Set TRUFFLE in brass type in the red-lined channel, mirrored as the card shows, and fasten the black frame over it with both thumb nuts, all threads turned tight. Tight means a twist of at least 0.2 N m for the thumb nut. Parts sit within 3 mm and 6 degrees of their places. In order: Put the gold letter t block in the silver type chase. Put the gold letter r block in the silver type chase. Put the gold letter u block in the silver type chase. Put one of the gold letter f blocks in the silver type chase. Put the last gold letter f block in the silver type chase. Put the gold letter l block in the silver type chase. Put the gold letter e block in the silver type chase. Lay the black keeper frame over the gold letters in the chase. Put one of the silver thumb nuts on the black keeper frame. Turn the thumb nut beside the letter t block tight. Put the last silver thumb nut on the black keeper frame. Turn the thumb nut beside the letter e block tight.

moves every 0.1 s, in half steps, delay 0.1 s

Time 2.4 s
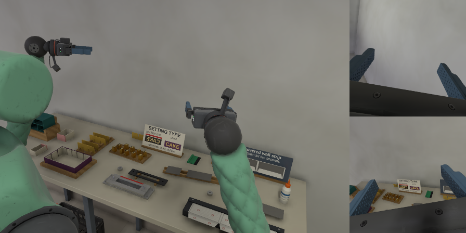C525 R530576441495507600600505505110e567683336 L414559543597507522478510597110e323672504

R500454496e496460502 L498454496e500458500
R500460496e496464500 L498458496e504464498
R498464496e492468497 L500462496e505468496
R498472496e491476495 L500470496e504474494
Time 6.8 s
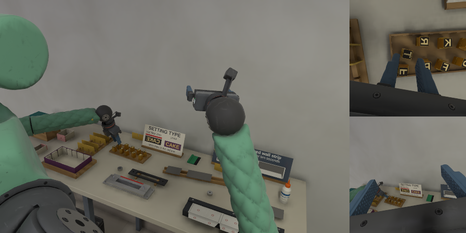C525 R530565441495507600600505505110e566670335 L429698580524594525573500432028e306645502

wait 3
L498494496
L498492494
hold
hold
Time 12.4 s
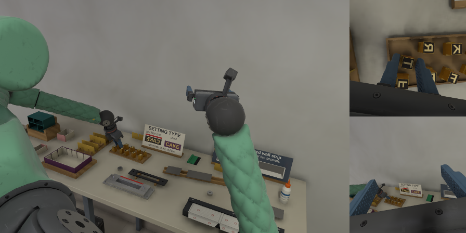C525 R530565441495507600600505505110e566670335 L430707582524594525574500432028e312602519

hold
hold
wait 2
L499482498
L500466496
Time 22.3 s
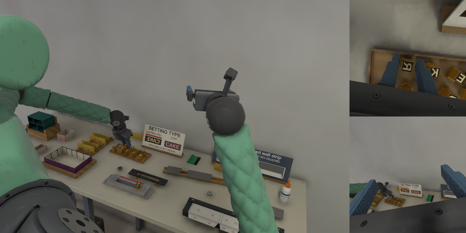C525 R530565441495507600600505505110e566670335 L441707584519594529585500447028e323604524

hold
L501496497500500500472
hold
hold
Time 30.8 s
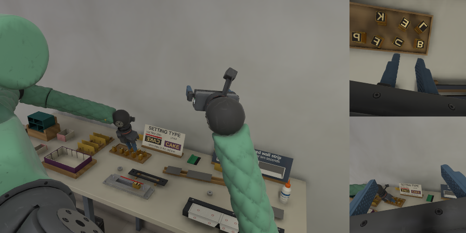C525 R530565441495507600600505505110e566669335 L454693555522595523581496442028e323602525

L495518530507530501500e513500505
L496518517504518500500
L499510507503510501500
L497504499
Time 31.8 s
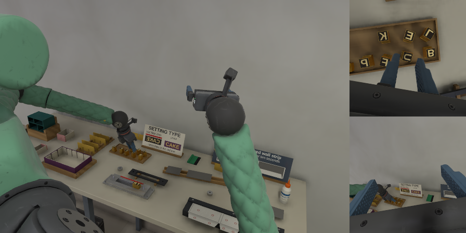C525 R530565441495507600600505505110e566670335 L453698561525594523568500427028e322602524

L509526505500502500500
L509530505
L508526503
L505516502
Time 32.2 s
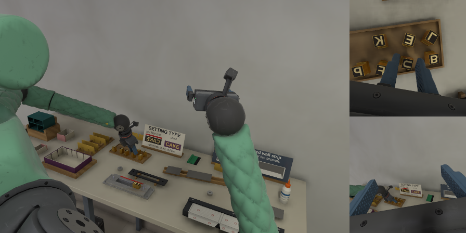C525 R530565441495507600600505505110e566670335 L455705563525594522567500426028e326604526

hold
L501498497
L500496496502500499472
hold
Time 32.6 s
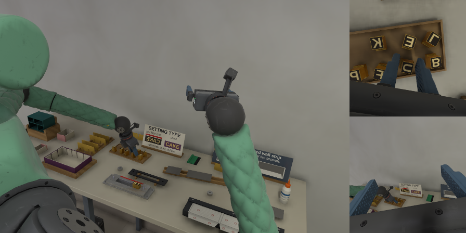C525 R530565441495507600600505505110e566669335 L455707563525594523567500426028e327605526

L499496498
hold
hold
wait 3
L499484498
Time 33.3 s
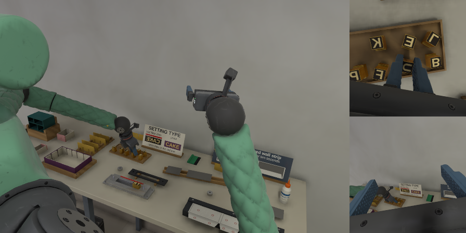C525 R530565441495507600600505505110e566669335 L455707563525594523567500426017e327605526

L501470497
L501454493500496500500
L499448483497488499500
L500460463492470497500
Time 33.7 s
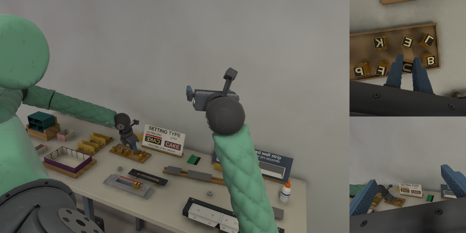C525 R530565441495507600600505505110e566669335 L455700563525594523569500428017e326604526

L502478443490452496500
L505490433488444498500
L504494431488442498500e528510510
L503494434490442498500e531506511
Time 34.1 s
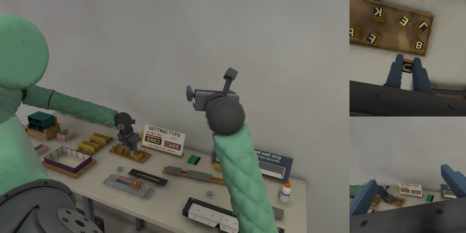C525 R530565441495507600600505505110e566670335 L456696551519595524590493457017e325604526

L504494431490440498500
L505494429490440498500
L504494431492442497500
L502496432493442499500
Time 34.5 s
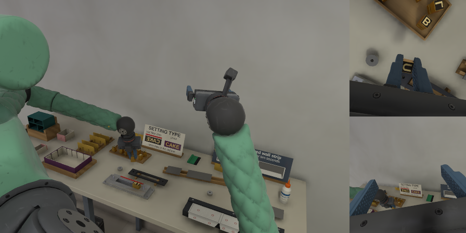C525 R530565441495507600600505505110e566669335 L457696536510597524599490501017e330605527

L502496432494442500500
L502496432493440505500
L500498433496440510500
L500496433497442514500e569522515
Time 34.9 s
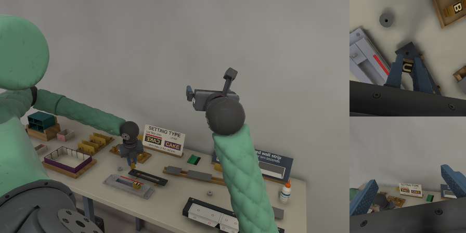C525 R530565441495507600600505505110e566669335 L457696522498598521590493544017e336609529

L501496435499442518500e573522515
L500496437503444518500e570526512
L500498442506448515500e564526508
L500498448506456510500
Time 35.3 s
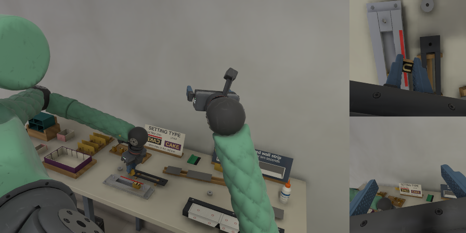C525 R530565441495507600600505505110e566669335 L457696507476596516560502580017e352615532

L499500455508464508500
L500500468506474504500
L500500478505482502500
L502500488
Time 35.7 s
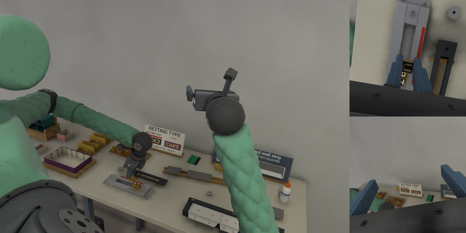C525 R530565441495507600600505505110e566669335 L457696501469594514543500590017e357618532

hold
hold
hold
L501500497499500498500
L501504497
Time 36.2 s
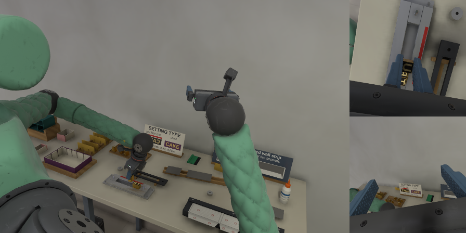C525 R530565441495507600600505505110e566669335 L458697500469594514541500591017e358619532

L501510497
L501514497
L501516497
L500516496
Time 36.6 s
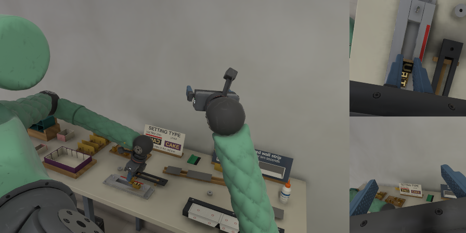C525 R530565441495507600600505505110e566669335 L458700500469594514541500591017e358620532

L500514496
L501510497
L501510497
L500510496
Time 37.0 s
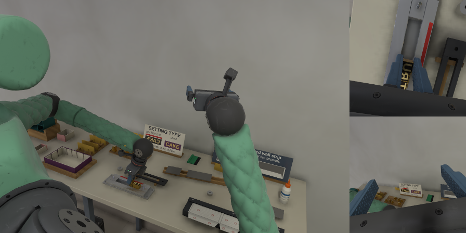C525 R530565441495507600600505505110e566669335 L458704500469594514541500591017e359622531

L501510497
L501508497
hold
hold
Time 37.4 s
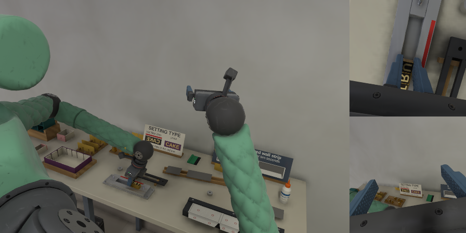C525 R530565441495507600600505505110e566669335 L458706500469594514541500591017e359623531

L499498498500500500510
L499498498500500500508
hold
hold
L499494498
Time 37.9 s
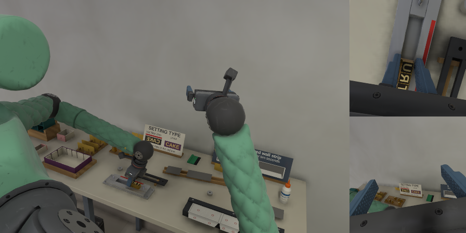C525 R530565441495507600600505505110e566669335 L458706500469594514541500591025e359623531

L500478496
L498458501501498497503
L488450522505486491500
L474450547509474485500
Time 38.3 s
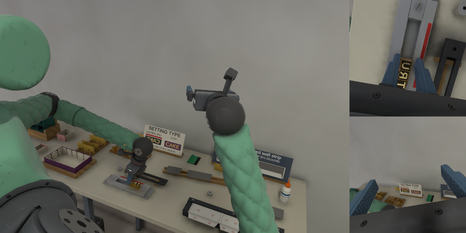C525 R530565441495507600600505505110e566669335 L458701501471595514539499592028e358621531

L467460566513466473500
L464472575515462463500
L463480578517462456500e390464474
L466484579515462453500e396460469
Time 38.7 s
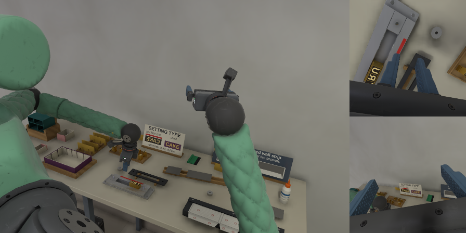C525 R530564441495507600600505505110e566669336 L451694516488598518512484598028e339614529

L463486582512458456500
L458488587510456461500
L454490593506452472500
L449494592501450480500
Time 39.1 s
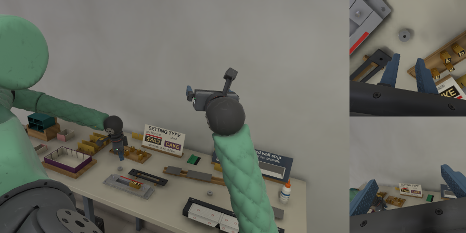C525 R530564441495507600600505505110e566670335 L442691535511596526475477594028e316606521

L448496595498448479500
L448500593495450478500
L450504588493454479500
L453508580493458479500
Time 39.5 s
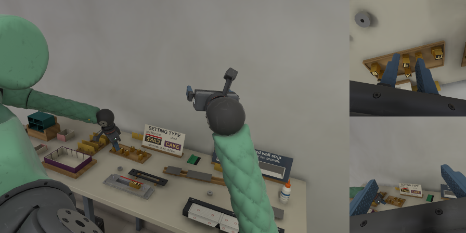C525 R530565441495507600600505505110e566670335 L431692556515595528438487578028e305601515

L460512571492462482500
L470514553495470487500
L478518537497480493500
L487520521498488496500
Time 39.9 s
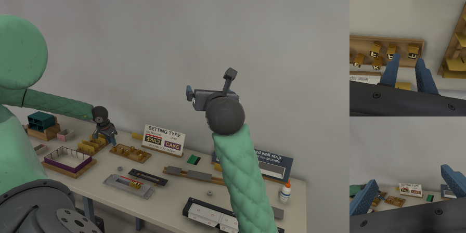C525 R530565441495507600600505505110e566670335 L423696570519594527419499559028e301599513

L494512507
hold
hold
hold
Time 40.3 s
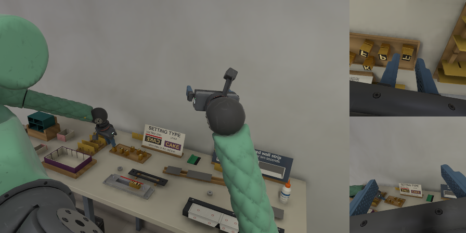C525 R530565441495507600600505505110e566670335 L422698572519594527417500556028e301600513

hold
hold
L503506501
L505516502
L507526506
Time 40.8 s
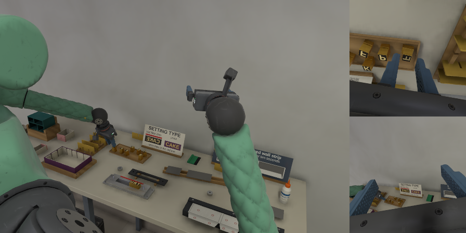C525 R530565441495507600600505505110e566670335 L422700573519594528417500556028e302600513

L508530508
L507526506e526512515
L505516502e520510511
L503504501502498499500
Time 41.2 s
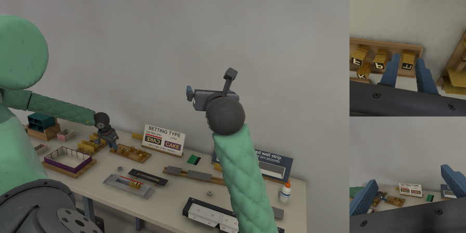C525 R530565441495507600600505505110e566670335 L424706574519594527418500557028e305602515

L498500496
hold
L499496498500500500472
hold
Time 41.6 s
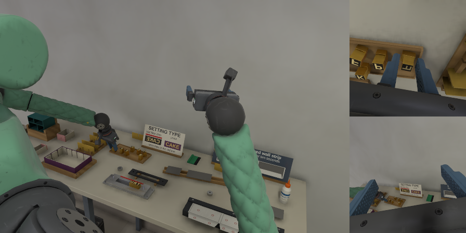C525 R530565441495507600600505505110e566670335 L424707574519594528417500556028e305603515

hold
hold
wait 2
L501482497
L500466496
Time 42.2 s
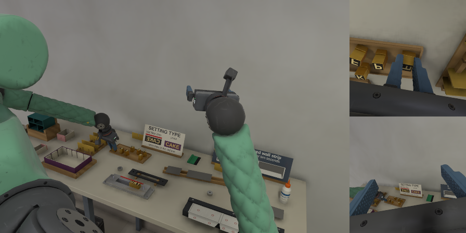C525 R530565441495507600600505505110e566670335 L424707575519594528417500556017e306603515

L504452488501504502500
L509448475503512503500
L521460450506526508500
L529480428506538515500
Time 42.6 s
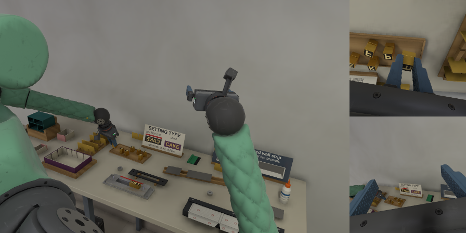C525 R530565441495507600600505505110e566670335 L425697571519594528421498561017e303600514

L534490419507542517500
L535492416505542517500
L533494417505542517500
L533494417504544516500
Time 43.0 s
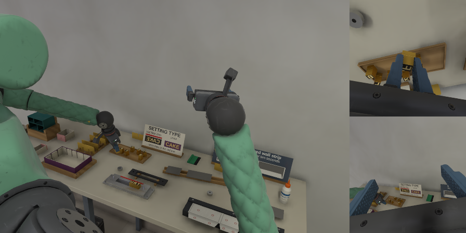C525 R530565441495507600600505505110e566670335 L432696554516595527445486582017e306602516

L533494417503544512500e533512517
L535494416499544509500
L536494414493546505500
L536498414487546499500
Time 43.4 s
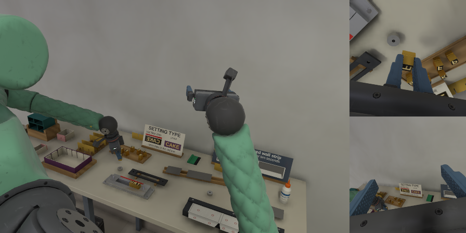C525 R530565441495507600600505505110e566670335 L440695536516596523477481595017e310604518

L537498411480548493500
L536496414476546490500
L537494416479544487500
L536496418481544486500
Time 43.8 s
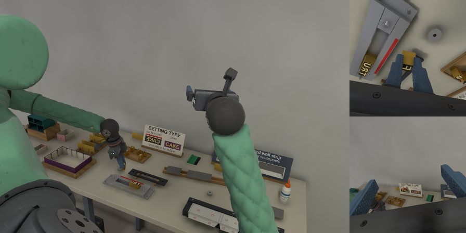C525 R530565441495507600600505505110e566670335 L448696517525597501511496599017e313606519

L529498429488538487500e526510511
L524500443494530492500
L516500459498520494500
L510502472501514497500
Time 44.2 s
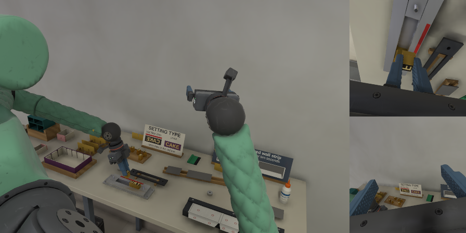C525 R530565441495507600600505505110e566670335 L454696504531594487537501593017e316607521

L504500483
hold
hold
hold
L501500497
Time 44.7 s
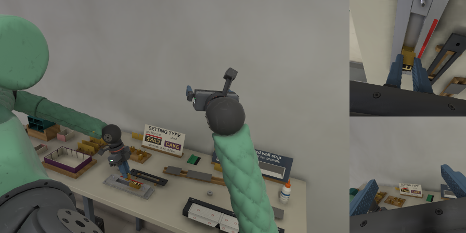C525 R530565441495507600600505505110e566670335 L455697501531594486541500591017e317609521

L501506497
L501512497
L501514497
L500514496
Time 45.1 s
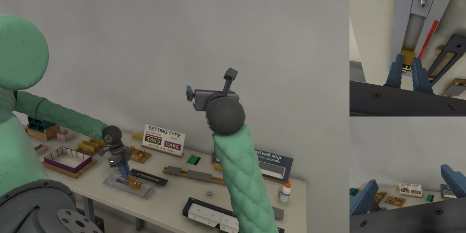C525 R530565441495507600600505505110e566670335 L455699501531594486541500591017e318609521

L500514496
L501514497
L501512497
L501512497
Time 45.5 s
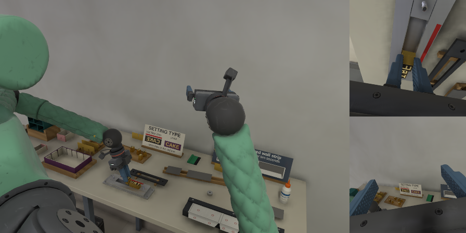C525 R530565441495507600600505505110e566670335 L455702501531594486541500591017e319611522

L501512497
L499508498
L498506496
hold
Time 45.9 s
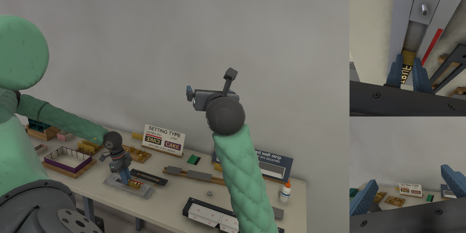C525 R530565441495507600600505505110e566670335 L455706501531594486541500591017e320612522

L501498497
hold
hold
L499498498499500498510
L498498496499500498508
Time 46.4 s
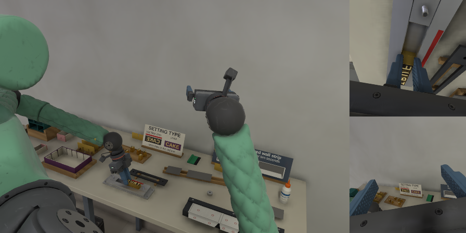C525 R530565441495507600600505505110e566670335 L455706501531594486541500591017e320613522

hold
hold
L501494497
L501478497
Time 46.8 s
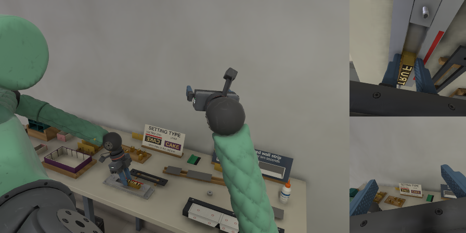C525 R530565441495507600600505505110e566670335 L455706501532594485541500591025e319612521

L501460502503500501503
L495448526509504505500
L490444554515510509500
L487454583526512515500
